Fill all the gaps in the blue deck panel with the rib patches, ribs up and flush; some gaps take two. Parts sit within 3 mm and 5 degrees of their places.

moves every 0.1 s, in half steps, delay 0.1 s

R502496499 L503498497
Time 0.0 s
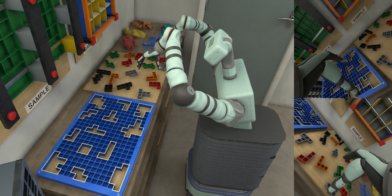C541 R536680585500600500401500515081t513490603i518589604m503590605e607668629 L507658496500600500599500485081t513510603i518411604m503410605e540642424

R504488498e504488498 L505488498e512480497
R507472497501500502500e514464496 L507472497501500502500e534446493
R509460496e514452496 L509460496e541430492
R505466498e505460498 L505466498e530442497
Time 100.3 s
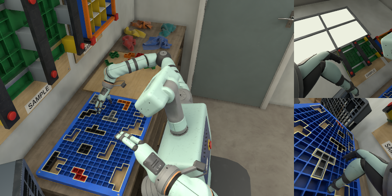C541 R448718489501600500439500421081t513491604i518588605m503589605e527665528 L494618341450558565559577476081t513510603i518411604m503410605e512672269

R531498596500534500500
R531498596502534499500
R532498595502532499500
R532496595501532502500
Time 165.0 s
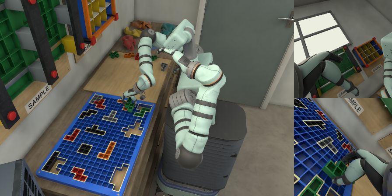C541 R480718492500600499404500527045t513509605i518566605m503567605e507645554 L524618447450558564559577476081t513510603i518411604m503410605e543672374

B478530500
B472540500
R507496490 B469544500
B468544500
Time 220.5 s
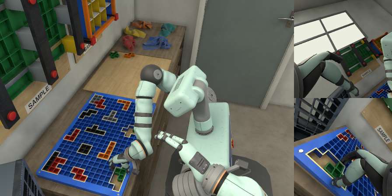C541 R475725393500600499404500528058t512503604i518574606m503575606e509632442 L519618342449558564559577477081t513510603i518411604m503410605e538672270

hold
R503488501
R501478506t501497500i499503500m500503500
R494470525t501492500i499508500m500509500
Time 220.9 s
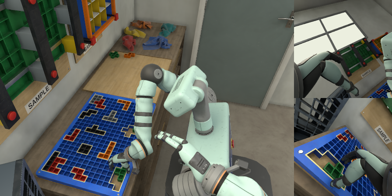C541 R475723394500600499404500528063t512501604i518577605m503577606e510631443 L519618341449558564559577477081t513510603i518411604m503410605e538672270

R485466549500502500500t500489499i500511499m500512500
R474472573t500492499
R465482593501502502500
R462490601
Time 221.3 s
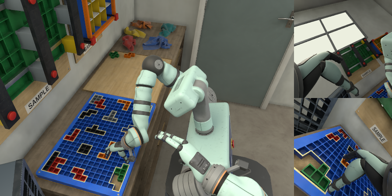C541 R470718406500600499404500529081t513491604i518588605m503588606e511628453 L519618342449558564559577477081t513510603i518411604m503410605e538672270

R464494600502504499500
R464496600
R463496598
R463498598501502502500
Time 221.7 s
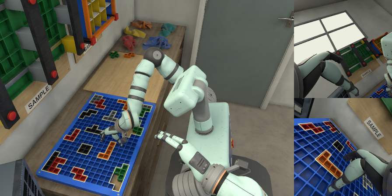C541 R461718431500600500405500531081t513490604i518588604m503589606e513631478 L519618342449558564559577477081t513510603i518411604m503410605e538672270

R464498600501504502500
R464496600
R463496598500504500500
R463496598
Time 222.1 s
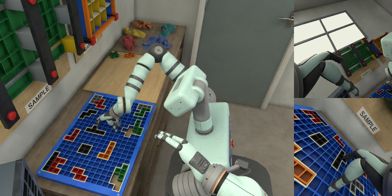C541 R454718450500600500405500533081t513490604i518588604m503589606e516634491 L519618342449558564559577477081t513510603i518411604m503410605e538672270

R463496598501502502500
R464496600501502502500
R464498600501504502500e516522535
R463498598e512520527
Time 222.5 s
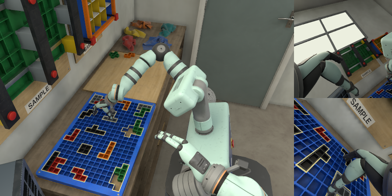C541 R444718475500600500406500535081t513490604i518588604m503589606e523641504 L519618342449558564559577477081t513510603i518411604m503410605e538672270

R463496598502502499500
R463496598502504499500
R463496598
R463496598501502502500
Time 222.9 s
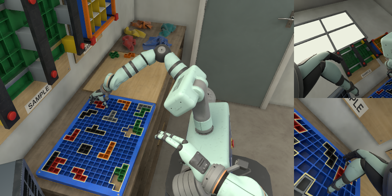C541 R437717494501600500407501537081t513490604i518588604m503589606e524645508 L519618342449558564559577477081t513510603i518411604m503410605e538672270

R465496597
R469496582501502502500
R478496563
R485496540501502502500
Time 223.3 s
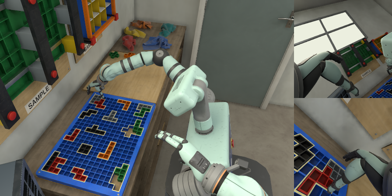C541 R429717515500600500408501538081t513490604i518588604m503589606e522654512 L519618342449558564559577477081t513510603i518411604m503410605e538672270

R494496520
R499496507
hold
R502498499
hold
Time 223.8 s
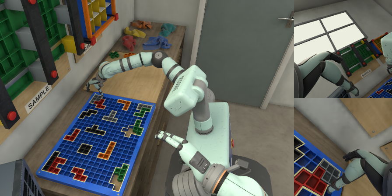C541 R427717518500600500408500539081t513490604i518588604m503589606e522655512 L519618342449558564559577477081t513510603i518411604m503410605e538672270

hold
hold
hold
R503496497
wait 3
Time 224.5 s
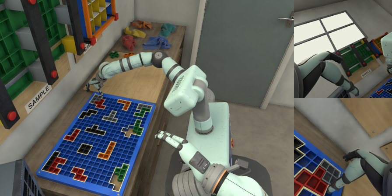C541 R427717518500600500408500539081t513490604i518588604m503589606e522655511 L519618342449558564559577477081t513510603i518411604m503410605e538672270

B500498500
B501493500
B503486500
B504478501
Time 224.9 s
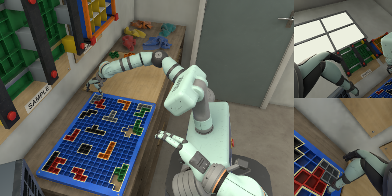C541 R428717519500600500408500539081t513490604i518588604m503589606e522655513 L519619343449557564559577477081t513510603i518411604m503410605e538672271

B505470501
B507462501
B508456500
B508451501
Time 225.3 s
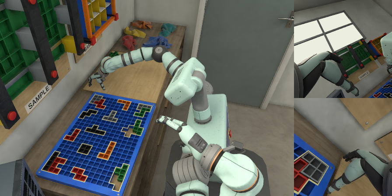C541 R429717534500600500408500539081t513490604i518588604m503589606e523655526 L521618358449558564559577477081t513510603i518411604m503410605e539672284

B509446501
B511441501
B511438501
B512435501
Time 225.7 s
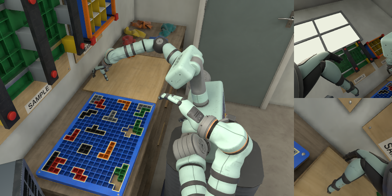C541 R431717562500600500408500538081t513490604i518588604m503589606e525655556 L523618386449558564559577477081t513510603i518411604m503410605e543672315

B512433501
B512431501
B512431501
B512432502
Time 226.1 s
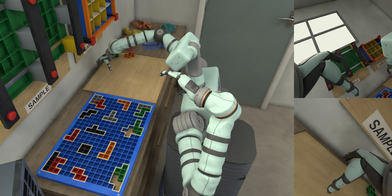C541 R432717589500600500407500538081t513490604i518588604m503589606e526655579 L526618413449558564559577477081t513510603i518411604m503410605e545672338

B512434502
B511436501
B511439501
B510444501
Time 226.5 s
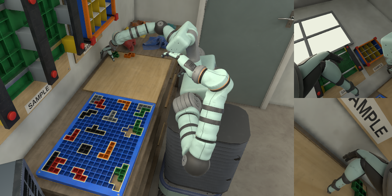C541 R434717618500600500407500537081t513490604i518588604m503589606e528655609 L528618443449558563559577477081t513510603i518411604m503410605e548672368

B509449501
B508454501
B507460500
B506467500
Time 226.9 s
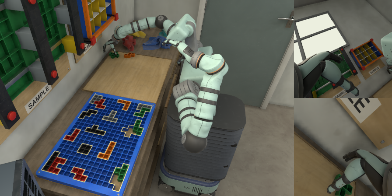C541 R436717640500600500407500537081t513490604i518588604m503589606e530655632 L530618466448558563559577478081t513510603i518411604m503410605e550672391

B505474501
B503482501
B501489500
hold
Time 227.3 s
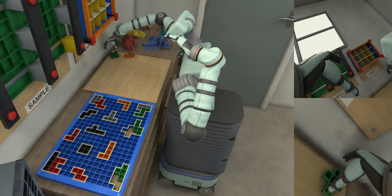C541 R436718650500600500407500537081t513490604i518588604m503589606e530655644 L531618476448558563559577478081t513510603i518411604m503410605e551672403

R503494497
hold
hold
hold
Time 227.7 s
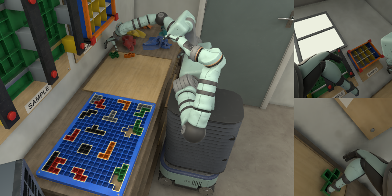C541 R436717650500600500407500537081t513490604i518588604m503589606e531655645 L531618475448558563559577478081t513510603i518411604m503410605e551672404

hold
hold
hold
hold
hold
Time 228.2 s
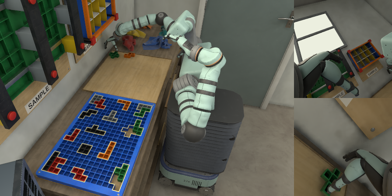C541 R436717650500600500407500537081t513490604i518588604m503589606e531655645 L531618476448558563559577478081t513510603i518411604m503410605e551672404

hold
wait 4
R519520509500502500500
R532542518
R525538515
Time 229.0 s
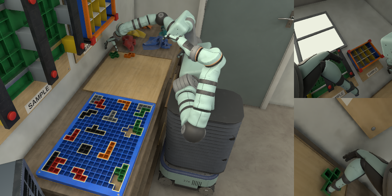C541 R438719651500600500407500538081t513490604i518588604m503589606e532655646 L531618476448558563559577478081t513510603i518411604m503410605e551672404

R511524506
R504520500
R502518499t500506501i500495501m500498500
R502514499t500508501i500493501m500496500
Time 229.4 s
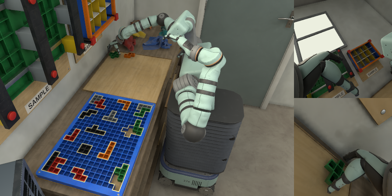C541 R441727653500600500407500538081t513490604i518588604m503589606e533658648 L531618476448558563559577478081t513510603i518411604m503410605e551672404

R502508499i500494501m500496500
R503502501t500505500i500495500m500496500
Rt500499500i500501500m500496500
Rt500499500m500496500
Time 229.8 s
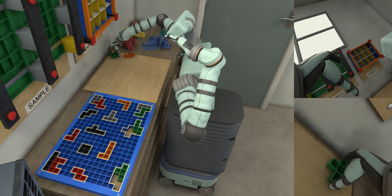C541 R441729653500600500407500538074t513496604i518582605m503584605e532659648 L531618476448558563559577478081t513510603i518411604m503410605e551672404

R502498499m500496500
Rt500509501i499495501m500499500
Rt500516501i499490501m500499500
Rt500521501i500488501m500496500
Rm500494500
Ri500487501m500493500
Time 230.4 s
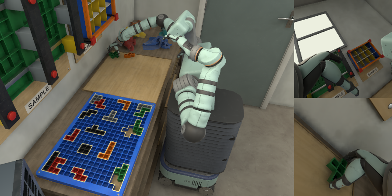C541 R441729653500600500407500538072t513498604i518582605m503583605e532659648 L531618476448558563559577478081t513510603i518411604m503410605e551672404

R502488499
R502478499
R503464501
R505456498
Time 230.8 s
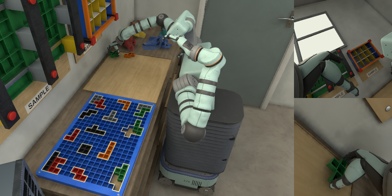C541 R441727653500600500407500538071t513498604i518582605m503582605e533658648 L531618476448558563559577478081t513510603i518411604m503410605e551672404

R513458476
R522466452e510468493
R533474428500498500500e513464494
R541484411500496500500e510468493
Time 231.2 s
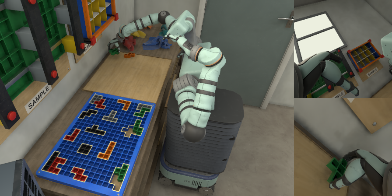C541 R443720648500600500407500538071t513498604i518582605m503582605e535653648 L531618476448558563559577478081t513510603i518411604m503410605e551672404

R545492405500496500500e504472489
R544496403499496498500e498476486
R544498403499496498500e494476481
R546498402499494498500e490476478
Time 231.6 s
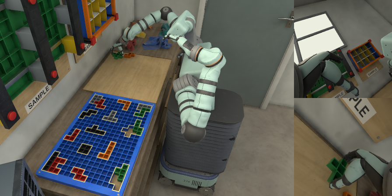C541 R452718627499600501406499535071t513498604i518582605m503582605e538646647 L531618476448558563559577478081t513510603i518411604m503410605e551672404

R546498402e487478475
R544496403497496499500e478480466
R545498405499496498500
R544498403500496500500
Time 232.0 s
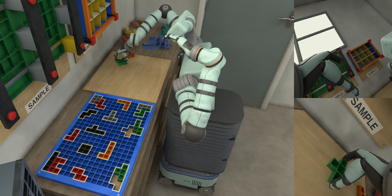C541 R461718606500600500405500532071t513498604i518582605m503582605e535640641 L531618476448558563559577478081t513510603i518411604m503410605e551672404

R544498403500496500500
R545496405497496499500
R545498405497494499500
R545498405t502518500i499488501
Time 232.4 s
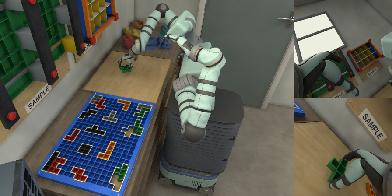C541 R470718584500600500404500529071t513498604i518582605m503582605e529635630 L531618476448558563559577478081t513510603i518411604m503410605e551672404

R543496406500496500500
R544496408500496500500e478478418
R537498422500496500500e485482423
R529496438
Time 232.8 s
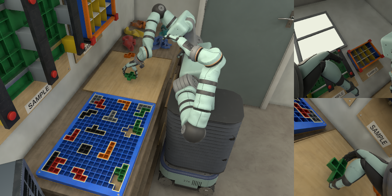C541 R479718563500600501404499526071t514498604i517582605m503582605e523630613 L531618476448558563559577478081t513510603i518411604m503410605e551672404

R520496462497498499500
R511496482
R506498493t499518501
hold
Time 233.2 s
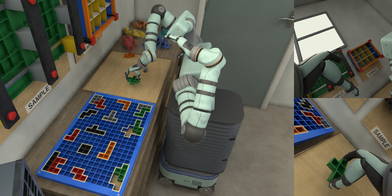C541 R483718553500600500403500525071t514498604i517582605m503582605e522628604 L531618476448558563559577478081t513510603i518411604m503410605e551672404

hold
hold
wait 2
R503498503
R504498505
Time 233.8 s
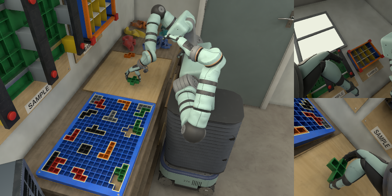C541 R483718552500600500403500525071t513498604i517582605m503582605e522628604 L531618476448558563559577478081t513510603i518411604m503410605e551672404

hold
R501496502
hold
hold
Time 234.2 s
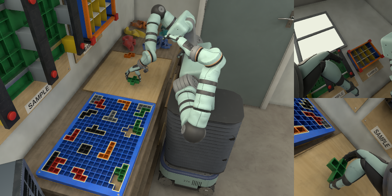C541 R483718553500600500403500525071t513498604i517582605m503582605e522628605 L531618476448558563559577478081t513510603i518411604m503410605e551672404

B500502500
B498508500
B496518499
B494527498
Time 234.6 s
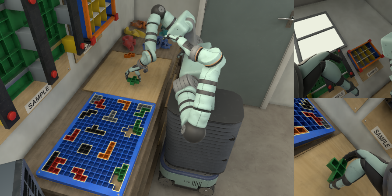C541 R483718552500600499403500525071t513498604i517582605m503582605e522628603 L531618475448558563559577478081t513510603i518411604m503410605e551672403

B492535498
B490543498
B489550498
B487555498
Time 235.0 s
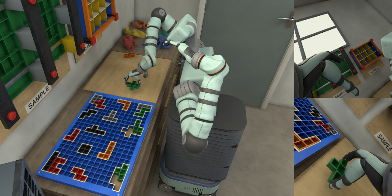C541 R483718537500600499403500525071t513498604i517582605m503582605e522628588 L530618460449558563559577477081t513510603i518411604m503410605e550672387

B486560498
B486563497
B486565497
B485566497
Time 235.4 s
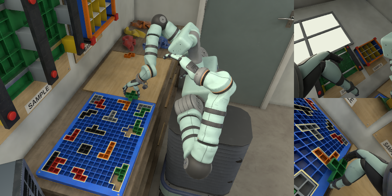C541 R483718511500600500403500526071t513498604i517582605m503582605e522628562 L529618433449558564559577477081t513510603i518411604m503410605e548672361

B485566497
B486563497
B486560497
R502498505500500500500 B487556498
